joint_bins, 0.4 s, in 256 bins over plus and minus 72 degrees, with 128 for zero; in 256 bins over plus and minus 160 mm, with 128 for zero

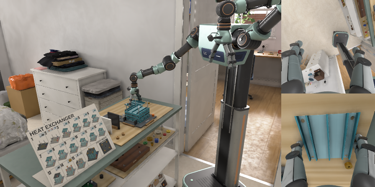R joints 30 30 38 27 -73 122, 498 -528 24, 0 0 -100, -83 -55 0, 126, tips 0 -76 145, 12 77 146, -12 75 146. L joints 9 132 122 -49 77 -66, 364 369 535, 0 0 -100, 0 -100 0, 126, tips 0 75 145, 12 -74 147, -12 -74 147. Torso joints 917. Base. Camera 1075 1209 759, -32 -89 -33, -94 35 -3

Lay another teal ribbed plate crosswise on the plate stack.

128 128 128 128 128 128 235 128 131 129 128 122 130 128 123 130 128 128 128 128 128 128 255 128 128 128 128 128 128 128 128 128 128 128 128 128
